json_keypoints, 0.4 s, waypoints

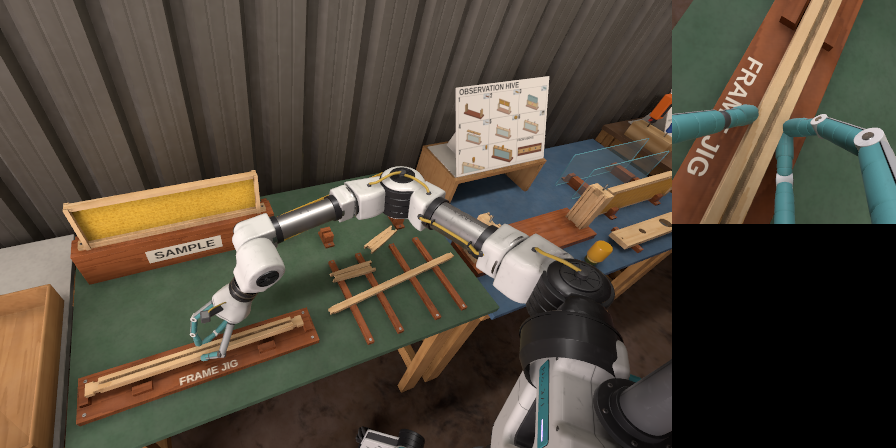R 685 20 60, 37 37 -85, 70 -71 0, 13, tips 0 -31 197, 3 3 200, -3 3 199. Base. Camera 319 279 901, 21 -66 -73, -92 -39 9
{"arm": {"points": [640.2, -23.7, 161.8, 673.5, 32.2, 59.6, 696.6, 8.7, 59.6], "thumb": [0.0, -30.6, 197.5], "index": [2.8, 2.5, 199.6], "middle": [-3.3, 2.6, 199.2]}, "base": [0.0, 0.0, 0.000]}

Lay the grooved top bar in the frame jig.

{"arm": {"points": [638.1, -23.9, 136.1, 654.4, 49.3, 33.9, 711.5, -8.7, 33.9], "thumb": [0.0, 7.1, 184.2], "index": [-45.2, -26.6, 164.5], "middle": [44.6, -25.5, 165.2]}, "base": [-0.2, 0.0, 0.000]}
